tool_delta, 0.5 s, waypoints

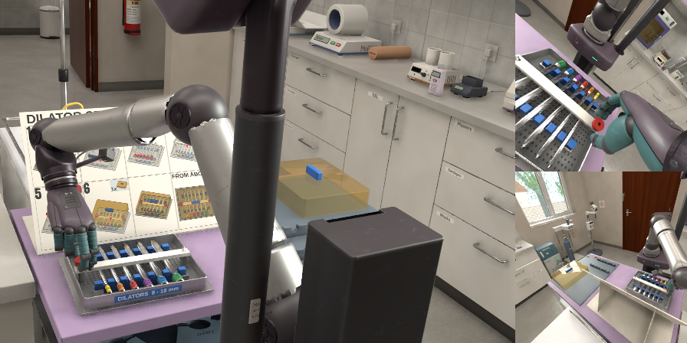R -284 621 1066, 0 100 0, 55 0 -83, 34, tips 15 22 124, 23 71 126, 6 71 125, -10 41 66, -22 39 59. Base. Camera 679, 3 36 93, 100 -8 0

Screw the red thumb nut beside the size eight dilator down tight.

R500501500500500500472t500508500i500487499m500490500r500500500l501500499 B500500500
